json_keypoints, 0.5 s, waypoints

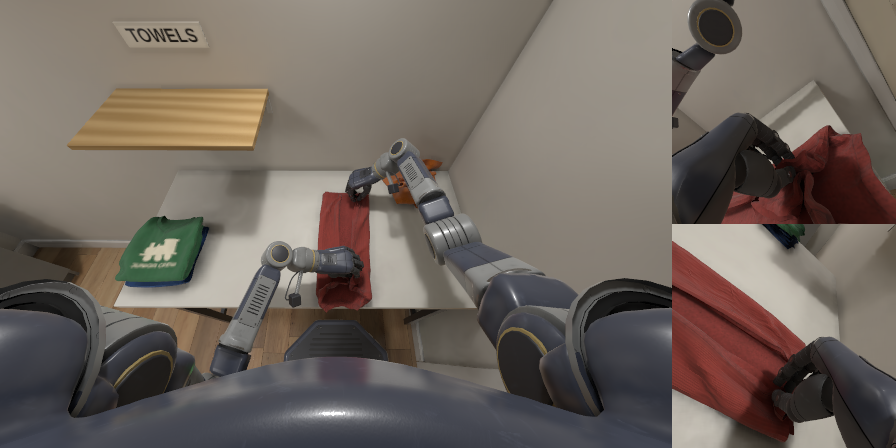R 594 -79 29, 0 3 -100, 6 100 3, 1, tips 16 40 124, 21 56 126, 4 55 125, -13 55 121, -29 59 110. L 303 -49 43, 3 -44 -90, -7 90 -44, 3, tips 15 -40 124, 21 -58 126, 4 -58 125, -13 -56 122, -29 -59 110. Base. Head 0 60. Camera 100 0 695, 50 0 -87, 0 -100 0
{"right": {"points": [593.4, -82.1, 149.4, 592.8, -88.9, 29.2, 594.2, -68.3, 29.8], "thumb": [15.6, 40.2, 123.6], "index": [21.1, 56.5, 125.7], "middle": [3.6, 55.0, 124.7], "ring": [-12.9, 54.7, 121.4], "little": [-28.5, 59.0, 110.2]}, "left": {"points": [299.4, 3.9, 150.8, 302.7, -38.4, 38.0, 304.3, -58.8, 48.0], "thumb": [14.5, -40.3, 123.7], "index": [20.9, -58.0, 126.2], "middle": [3.8, -58.2, 124.9], "ring": [-12.6, -56.4, 122.2], "little": [-28.8, -58.5, 110.1]}, "base": [0.0, 0.0, 0.000], "head": [-0.001, 1.046]}

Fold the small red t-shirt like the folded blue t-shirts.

{"right": {"points": [593.4, -78.1, 149.4, 591.9, -98.9, 28.8, 595.1, -50.3, 30.2], "thumb": [15.2, 24.8, 124.0], "index": [21.2, 68.7, 125.2], "middle": [3.8, 68.7, 125.4], "ring": [-12.9, 68.5, 121.9], "little": [-27.2, 70.3, 109.3]}, "left": {"points": [299.3, -0.1, 150.8, 301.7, -30.5, 32.2, 305.2, -74.7, 53.8], "thumb": [15.2, -25.0, 124.0], "index": [21.1, -68.9, 125.2], "middle": [4.1, -68.7, 125.0], "ring": [-12.6, -68.9, 121.7], "little": [-27.6, -70.6, 108.8]}, "base": [-0.4, 0.0, 0.000], "head": [-0.003, 1.044]}
